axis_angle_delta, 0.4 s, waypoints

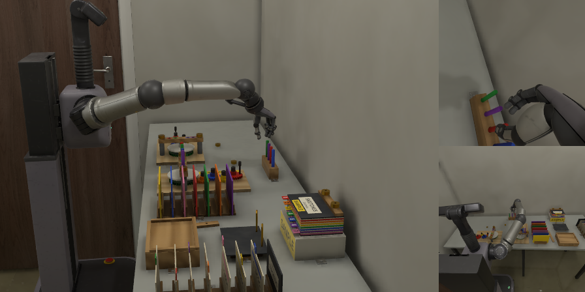R 662 -222 137, -1 1 -100, 88 47 0, 26, tips 12 20 104, 20 59 105, 6 59 105, -8 34 55. Base. Camera 290 -1940 655, 12 95 -30, 99 -13 -1

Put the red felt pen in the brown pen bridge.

position: 2.3 -2.1 -1.6; rotation: -0.02 -0.02 -1.00 13.5; gripper: 2.6; thumb: 0.0 0.0 0.0; index: 0.1 -0.1 -0.1; middle: 0.0 0.0 0.0; ring: 0.0 0.0 0.0
base: 0.0 0.0 0.0
